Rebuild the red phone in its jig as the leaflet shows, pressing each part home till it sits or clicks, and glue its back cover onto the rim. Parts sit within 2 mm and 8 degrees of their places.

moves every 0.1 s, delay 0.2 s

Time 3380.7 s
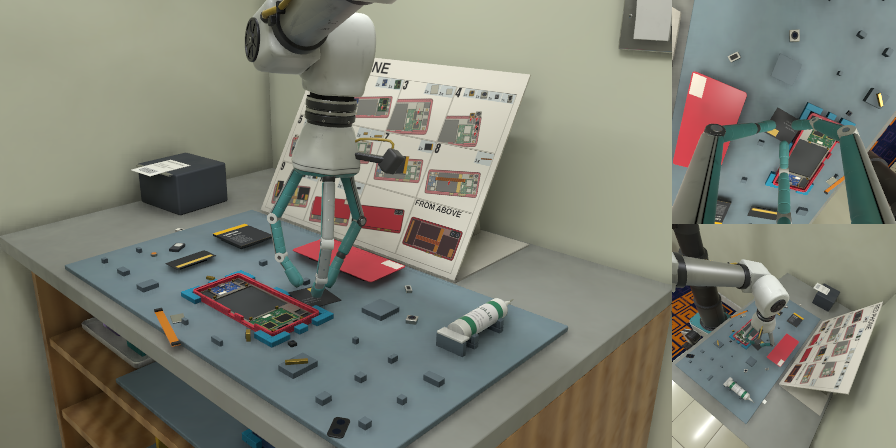C520 R496595447490599494423488437029t500479698i517510699m481511698e515483368

R499502499m498501501
R499504499
R498505499i501500500
R498505500
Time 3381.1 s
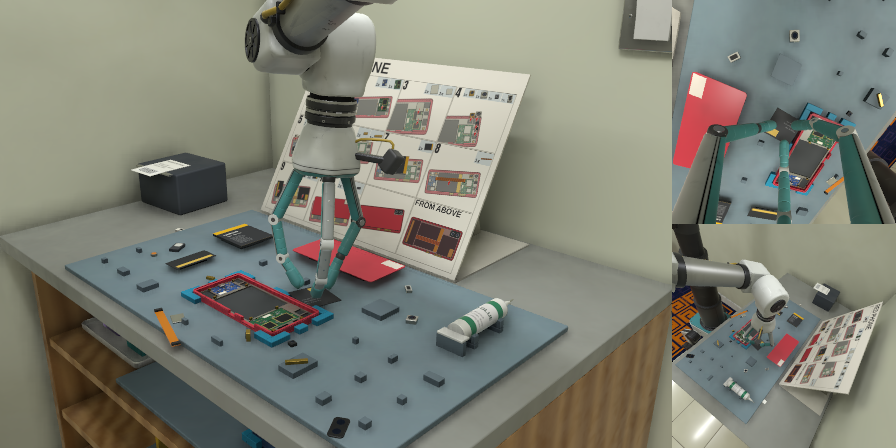C520 R496595447490599494423488437029t500479700i518510699m482511699e515483367

hold
hold
R499501500
R500501501
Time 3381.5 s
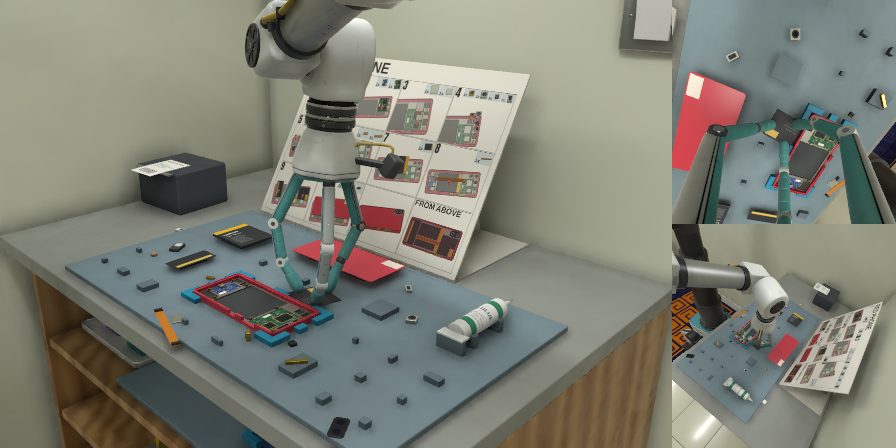C520 R496596447490599494423488437030t500479700i518511699m482511699e514483368

R501501501
R501501502
R501501502m500499500
R501501502501500499500
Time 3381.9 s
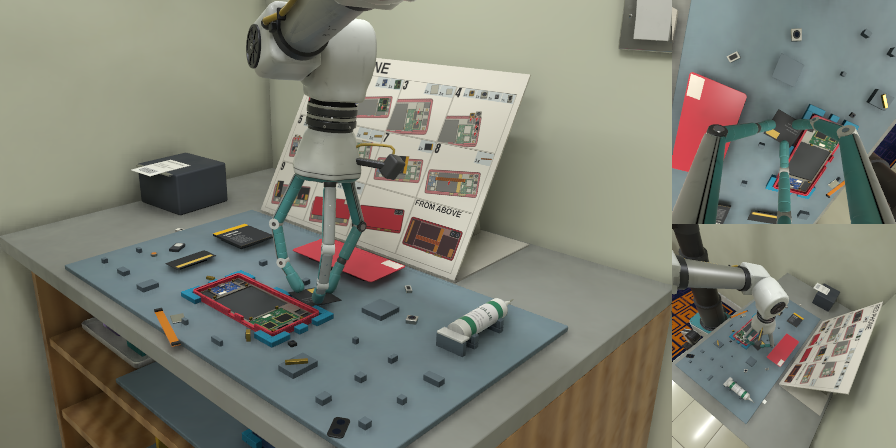C520 R496596447490599494423488437030t500479700i518511699m482511699e514484368

R500502501502500497500
R499502500503500494500
R498503499504500492500e500500499
R498504499504500491500
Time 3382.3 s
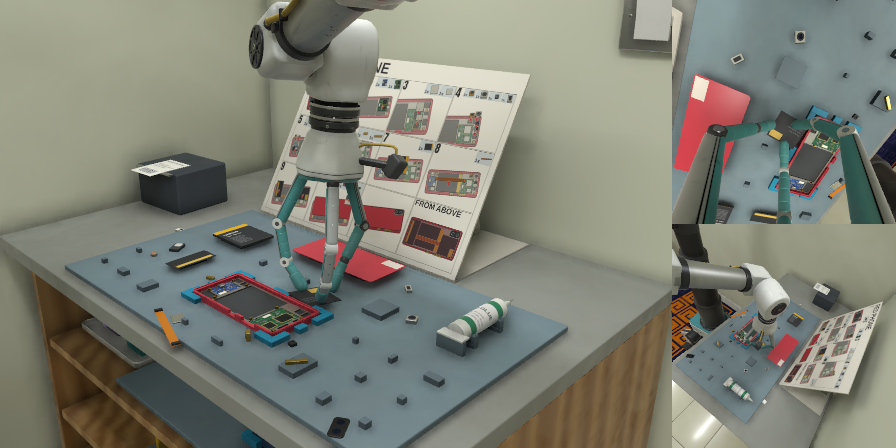C520 R497597448490599495423489437030t500479700i518511699m481511699e514484368

R499504500
R500505501502500496500
R502505502m499497501
R502505502
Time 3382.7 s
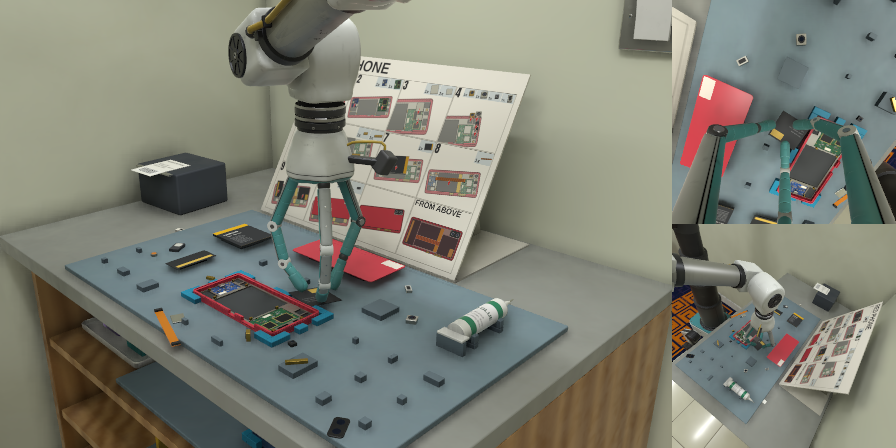C520 R497596448499600499423498437030t500479700i519511699m482512699e514483367

R502505502
R502504502i501498501
R502504502m497497502
R502504502
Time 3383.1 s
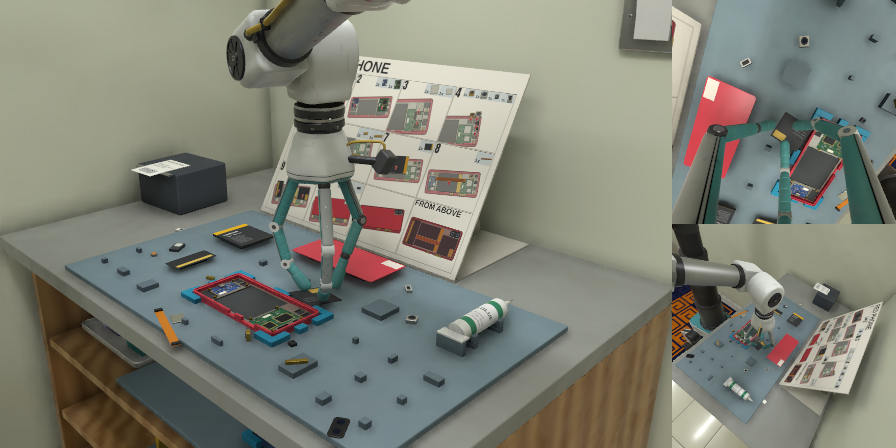C520 R498597449500600500423500437029t500479700i518512699m483511699e514483367

Ri502498501
Ri502498501m496498501
Rm496499501
hold
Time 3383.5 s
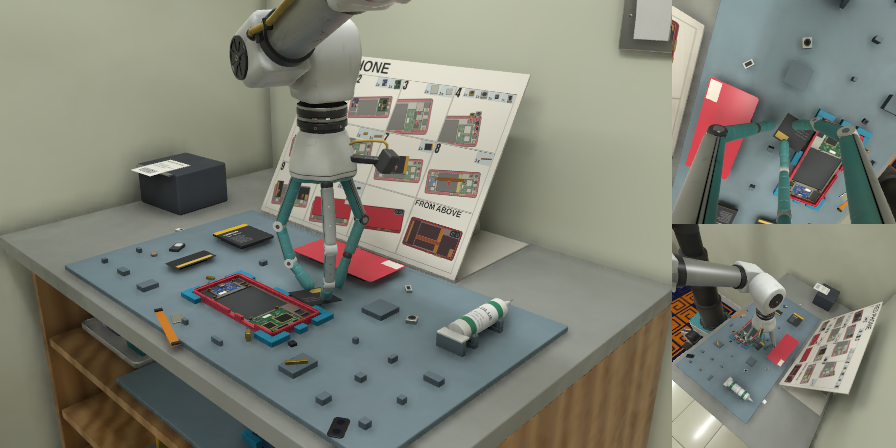C520 R499597450500600500423500437029t500479700i518511699m483510699e514483368

Rm496500501
Rm496501501
Ri502500501
Rm497502501
R499503499i503500501m497502501
R499501499
R498498499m497503501
R498493499i503501501
R497489499
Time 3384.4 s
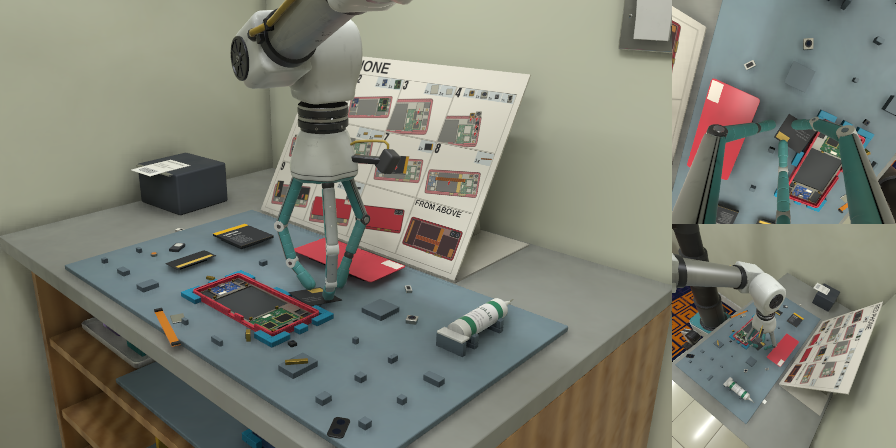C520 R499597450500600500423500437029t500479700i518510699m481509699e514483368

R497488499i499501500m501500500
R497490499m502499499
Ri498500499m503499499
R498498499
